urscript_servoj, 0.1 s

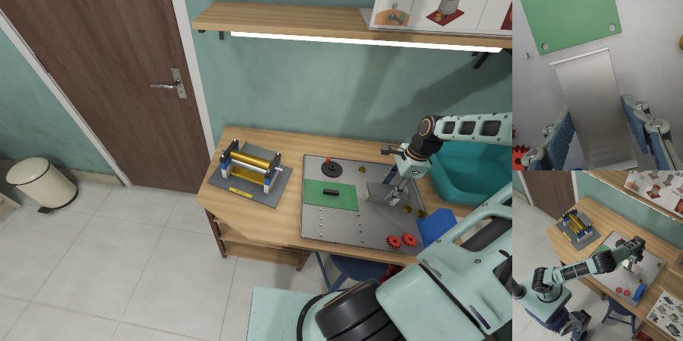R joints 56 55 40 89 -43 52 -89, 514 -271 88, 0 0 -100, 100 -3 0, 59. Torso joints 404. Base. Camera -4 146 736, 63 9 -77, 14 -99 0
servoj([0.9761, 0.9606, 0.7049, 1.5593, -0.7467, 0.9014, -1.5471])
rq_move(146)
set_torso([0.404])
set_base([0.000, 0.000, 0.0000])

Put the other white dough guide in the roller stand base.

servoj([0.9773, 0.9532, 0.7078, 1.5638, -0.7434, 0.9038, -1.5463])
rq_move(164)
set_base([0.000, 0.000, -0.0001])
